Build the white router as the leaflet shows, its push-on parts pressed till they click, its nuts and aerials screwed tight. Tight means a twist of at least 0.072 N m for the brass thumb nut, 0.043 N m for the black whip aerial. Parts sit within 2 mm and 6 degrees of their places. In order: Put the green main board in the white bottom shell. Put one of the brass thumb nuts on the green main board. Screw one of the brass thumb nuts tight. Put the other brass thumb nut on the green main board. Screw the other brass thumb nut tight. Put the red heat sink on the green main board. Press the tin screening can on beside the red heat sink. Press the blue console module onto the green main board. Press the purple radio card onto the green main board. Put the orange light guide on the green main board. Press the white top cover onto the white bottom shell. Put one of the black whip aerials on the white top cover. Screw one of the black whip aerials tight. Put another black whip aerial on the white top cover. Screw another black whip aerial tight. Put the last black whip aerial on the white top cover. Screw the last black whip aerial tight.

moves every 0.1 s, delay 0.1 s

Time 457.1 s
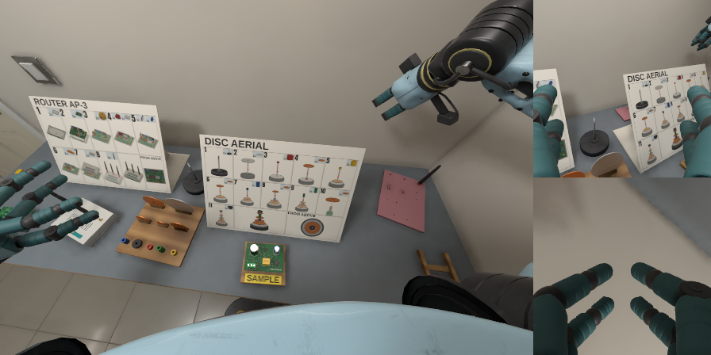C554 R580572354508580559416538460015t518484631i519516631m481516631r481484631e624548265 L416570294560507580580493440112t519566631i519434631m481434631r481566631e421610200

R573544498489503490500
R575545498489503489500
R575545498487502492500
R576545498483500499500
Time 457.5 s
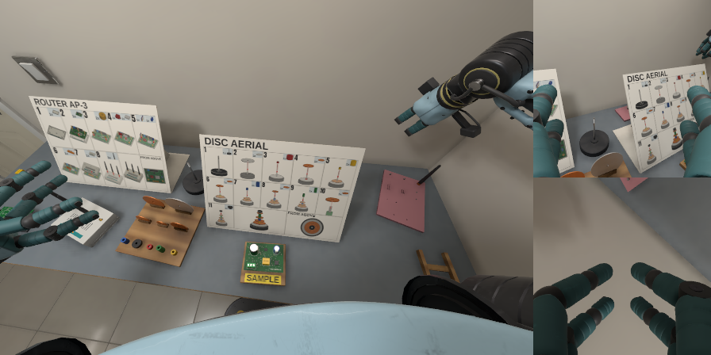C554 R602585354517586549419540457015t518484631i519516631m481516631r481484631e626550259 L416570294560507580580493440112t519566631i519434631m481434631r481566631e420610200

R577546498479499506500
R576546499475498513500
R573546500473498517500
R561544500476498517500
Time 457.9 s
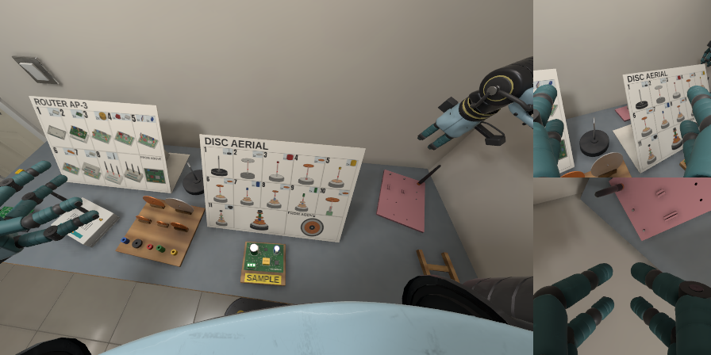C554 R626600354510596528417524449015t518484631i519516631m481516631r481484631e624551264 L416570294560507580580493440112t519566631i519434631m481434631r481566631e421610200

R547541500482499513500e482501548 Le500500499
R529535499489499508500
R516526499
R507516499498500500500
